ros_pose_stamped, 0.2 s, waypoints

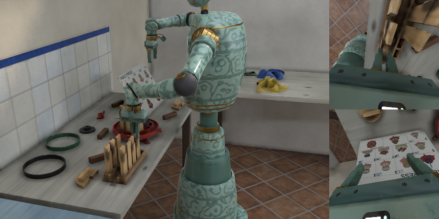R 338 -400 328, 0 0 -100, 20 98 0, 110. L 351 363 146, -1 -1 -100, 98 -22 0, 10. Base. Camera 115 1821 821, 6 -93 -35, -100 -6 -2
right_pose: {position: {x: 0.3383, y: -0.3999, z: 0.3281}, orientation: {x: -0.101, y: -0.995, z: 0.002, w: 0.000}}
right_gripper: {position: 0.1100}
left_pose: {position: {x: 0.3508, y: 0.3625, z: 0.1459}, orientation: {x: 0.781, y: 0.625, z: -0.005, w: 0.001}}
left_gripper: {position: 0.0099}
base: {forward: 0.0000, left: 0.0000, turn_left: 0.000}

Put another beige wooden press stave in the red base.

right_pose: {position: {x: 0.3386, y: -0.3997, z: 0.3281}, orientation: {x: -0.101, y: -0.995, z: 0.002, w: 0.000}}
left_pose: {position: {x: 0.3501, y: 0.3624, z: 0.1636}, orientation: {x: 0.781, y: 0.624, z: -0.005, w: 0.001}}
left_gripper: {position: 0.0000}
base: {forward: 0.0001, left: -0.0001, turn_left: 0.000}
